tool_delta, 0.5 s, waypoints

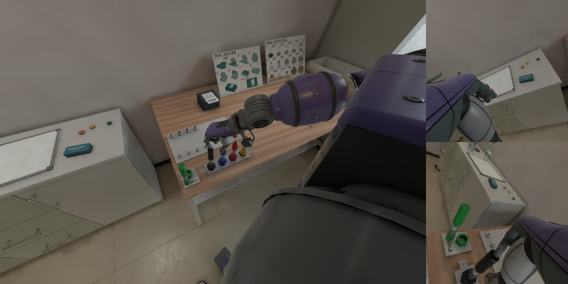R 9 425 327, -3 100 2, -93 -4 37, 17, tips 15 23 124, 15 68 124, 6 43 74, -10 40 66. L -469 135 19, 0 100 0, 71 0 -71, 96, tips 15 12 123, 21 -106 124, 4 -106 125, -13 -107 122. Base. Head -45 50. Camera 579, 0 77 64, 100 0 0

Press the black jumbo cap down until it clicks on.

R499496495504500500506t500499500i499510502m500500500r500500499 L501499499 B500500500
